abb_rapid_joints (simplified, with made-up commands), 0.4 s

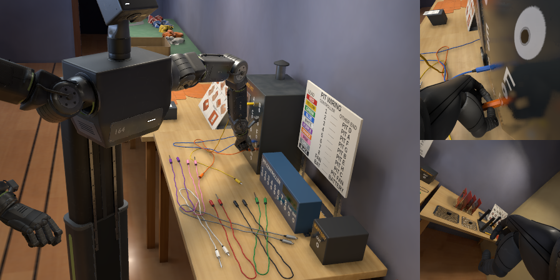R joints 29 127 -82 132 -126 -24 -158, 296 -402 346, 31 14 -94, 85 40 35, 13, tips 14 22 91, 14 58 91, 6 37 62, -9 34 56, -18 33 50. L joints -40 86 -59 67 -29 -10 -72, 20 742 96, 53 28 -80, 82 -42 39, 2, tips 13 -28 89, 16 -46 93, 5 -38 53, -9 -36 46, -19 -35 43. Torso joints 934. Base. Camera 1069 -788 994, -59 69 -42, 74 67 5
T_ROB_R: MoveAbsJ [28.6,126.6,-81.5,131.6,-126.0,-24.4,-157.8], v10, fine, tool0;
T_ROB_R: g_MoveTo 13.2;
T_ROB_R: Set_thumb [14.0,21.5,90.7];
T_ROB_R: Set_index [14.4,57.7,91.5];
T_ROB_R: Set_middle [5.6,37.0,62.0];
T_ROB_R: Set_ring [-8.5,34.0,55.6];
T_ROB_R: Set_little [-18.2,32.9,49.7];
T_ROB_L: MoveAbsJ [-40.3,86.0,-58.6,66.6,-29.2,-9.8,-71.7], v10, fine, tool0;
T_ROB_L: g_MoveTo 1.8;
T_ROB_L: Set_thumb [12.6,-27.6,89.2];
T_ROB_L: Set_index [15.6,-46.1,92.5];
T_ROB_L: Set_middle [5.2,-37.9,52.9];
T_ROB_L: Set_ring [-8.9,-36.1,46.5];
T_ROB_L: Set_little [-18.6,-35.2,42.6];
Set_torso [933.9];
Set_base [0.0,0.0,0.0];

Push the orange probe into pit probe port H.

T_ROB_R: MoveAbsJ [28.7,126.6,-81.3,131.9,-125.8,-24.0,-157.8], v10, fine, tool0;
T_ROB_R: g_MoveTo 13.3;
T_ROB_R: Set_thumb [14.1,22.0,90.7];
T_ROB_R: Set_index [14.1,57.2,91.4];
T_ROB_R: Set_middle [5.6,36.8,61.5];
T_ROB_R: Set_ring [-8.5,34.0,55.7];
T_ROB_R: Set_little [-17.9,33.0,49.0];
T_ROB_L: MoveAbsJ [-34.8,85.9,-63.3,65.8,-14.4,-9.0,-84.5], v60, fine, tool0;
T_ROB_L: g_MoveTo 0.0;
T_ROB_L: Set_thumb [16.8,-43.8,81.3];
T_ROB_L: Set_index [20.0,-27.0,79.3];
T_ROB_L: Set_middle [5.2,-37.8,53.0];
T_ROB_L: Set_ring [-9.1,-36.3,47.2];
T_ROB_L: Set_little [-18.2,-35.1,42.6];
Set_base [0.0,-0.1,0.0];
